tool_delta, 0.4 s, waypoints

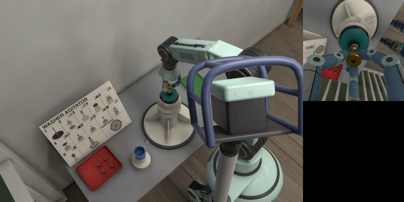R 28 1081 739, -1 100 0, 52 1 -85, 23, tips 0 -19 146, 17 10 146, -17 10 146. Base. Camera 1463, -4 85 52, 100 5 0

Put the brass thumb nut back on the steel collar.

R502500506500501500485t500511495i489491494m511491494 B500500500
